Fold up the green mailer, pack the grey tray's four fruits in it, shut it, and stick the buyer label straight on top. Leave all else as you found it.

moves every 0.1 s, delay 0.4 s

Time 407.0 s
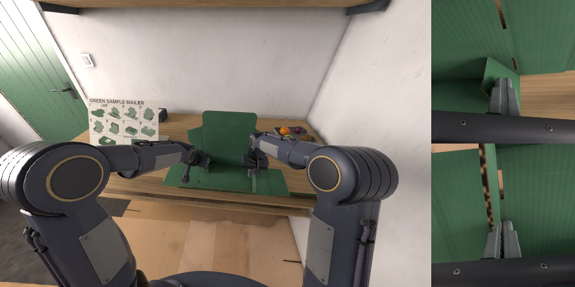C538 R543641365501600508400500510002e559551290 L484630374528580553411500546000e442543282

L485482481496497503500
L487480471493489505500
L489483463493484503500
L490489459494482501500
L493498453497483496500
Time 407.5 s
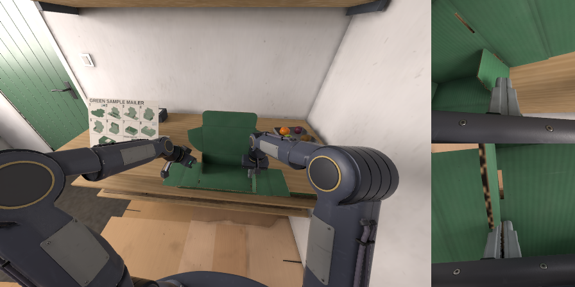C538 R544641365501600508400500510002e559551290 L474623371537579549420500560000e430544275

L496506447499484492500
L498511445501485489500
L499514448501485489500
L500523461501487490500
L502533479501490492500
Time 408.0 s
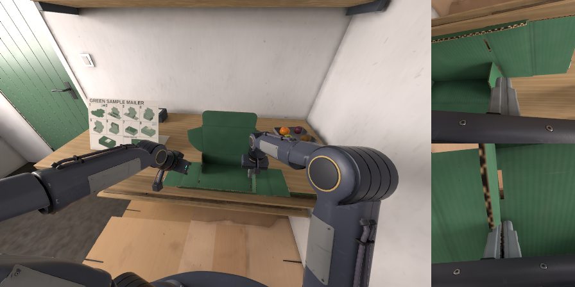C538 R543641365501600508400500510002e559551291 L469619349526582552407507535000e424543253

L504542503500495496500
L505545519
L502530525499500499500
L498510524499501498500
L496497523499501497500
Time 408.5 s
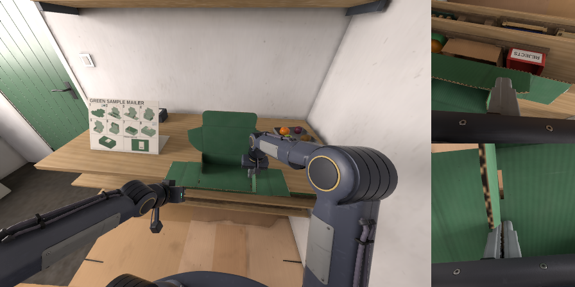C538 R543641365501600508400500510002e559551291 L468632334527576559404521517000e424544242

L502493523497502496500
L509489523496503494500
L517485523494503494500
L523485522492503495500
L529488517491503498500
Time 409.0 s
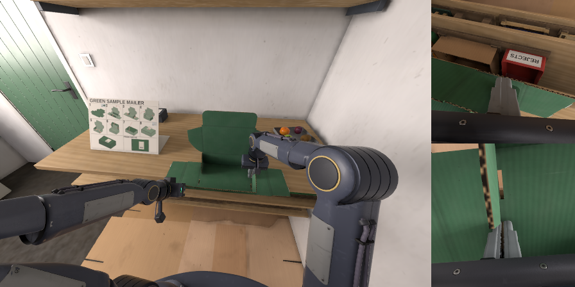C538 R543641365501600508400500510002e559551291 L465638346532577556405527518000e426542258

L533492511490502499500e513499520
L535497502490501502500
L536501495490501505500
L532505488491500507500
L529508483493500508500
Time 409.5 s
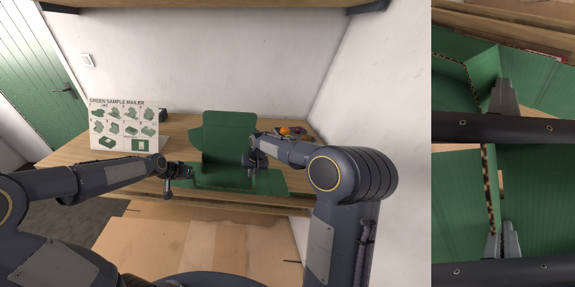C538 R543641365501600508400500510002e559551290 L476631356540581542408536518000e431542270

L520509483496500507500
L513509485498500505500
L508507488499499504500
L505505491500499503500
L503503494
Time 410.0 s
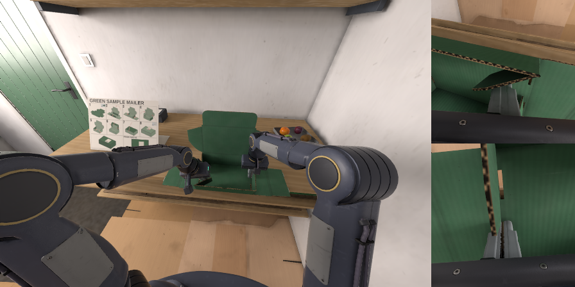C538 R543642365501600508400500510002e559551290 L491633350530590530405527514000e440541275

hold
L501501499
hold
L501500500
L498496504503500498500
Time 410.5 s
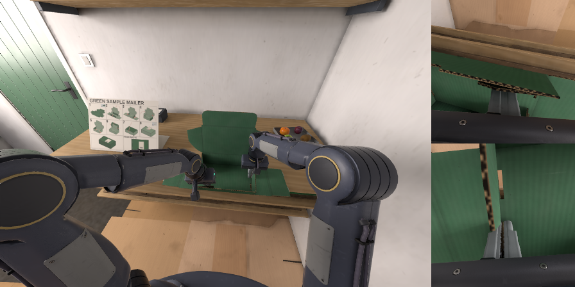C538 R543642365501600508400500510002e559551291 L493635347526592530404523513000e442541275

L492490509506500495500
L482484512508500491500
L472480512510500490500
L464480505512500491500
L462482497512499494510
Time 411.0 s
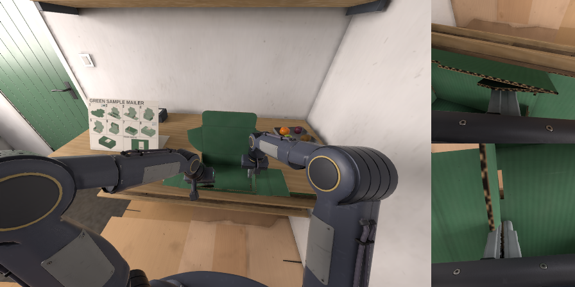C538 R543642365501600508400500510002e559551290 L491633349529590534404526514000e440541273

L472486493508502501508
L485488495503506509515
L496489499500509514500
L501489501497509516512
L504490502496510517500
